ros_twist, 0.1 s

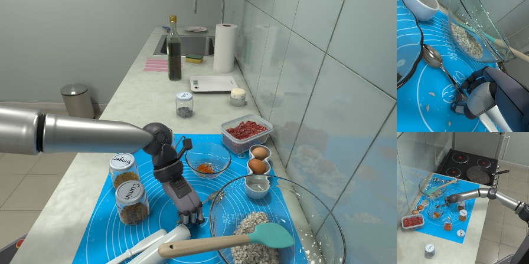R 444 -652 -1, 0 0 -100, -10 -100 0, 7, tips 15 25 90, 15 53 92, 5 36 63, -8 34 56. Camera 221 -879 472, 59 55 -59, 70 -72 3

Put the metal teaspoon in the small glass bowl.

twist: {linear: {x: 0.000, y: 0.000, z: 0.000}, angular: {x: 0.00, y: 0.00, z: 0.00}}
gripper: {position: 0.002}
thumb: {thumb_x: 0.000, thumb_y: 0.000, thumb_z: 0.000}
index: {index_x: 0.011, index_y: -0.025, index_z: 0.002}
middle: {middle_x: 0.000, middle_y: 0.000, middle_z: 0.000}
ring: {ring_x: 0.000, ring_y: 0.000, ring_z: 0.000}
